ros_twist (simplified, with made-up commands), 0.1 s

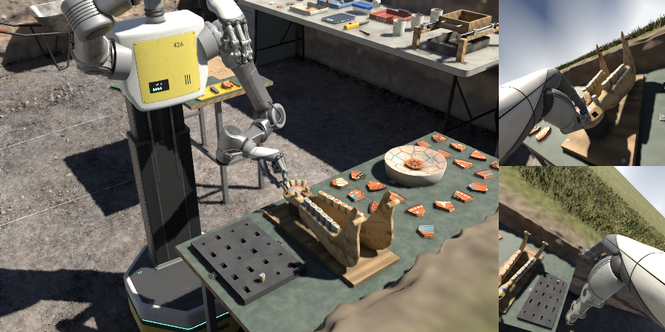R 529 55 604, 0 0 -100, 100 0 0, 104, tips 9 -10 133, 25 112 135, 7 113 135, -11 113 131. L 478 221 101, 52 17 -84, -60 -63 -50, 1, tips 16 -38 134, 17 -61 135, 7 -48 68, -12 -46 60. Base. Camera 1727 -537 1055, -76 39 -52, 48 88 -5

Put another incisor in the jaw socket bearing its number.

right_twist: {linear: {x: 0.000, y: 0.000, z: 0.000}, angular: {x: 0.00, y: 0.00, z: 0.00}}
right_gripper: {position: 0.104}
right_thumb: {thumb_x: 0.000, thumb_y: 0.000, thumb_z: 0.000}
right_index: {index_x: 0.000, index_y: 0.000, index_z: 0.000}
right_middle: {middle_x: 0.000, middle_y: 0.000, middle_z: 0.000}
right_ring: {ring_x: 0.000, ring_y: 0.000, ring_z: 0.000}
left_twist: {linear: {x: 0.013, y: 0.018, z: -0.038}, angular: {x: 0.00, y: 0.00, z: 0.00}}
left_gripper: {position: 0.000}
left_thumb: {thumb_x: 0.000, thumb_y: 0.000, thumb_z: 0.000}
left_index: {index_x: 0.000, index_y: 0.000, index_z: 0.000}
left_middle: {middle_x: 0.000, middle_y: 0.000, middle_z: 0.000}
left_ring: {ring_x: 0.000, ring_y: 0.000, ring_z: 0.000}
cmd_vel: {linear: {x: 0.000, y: 0.000}, angular: {z: 0.00}}
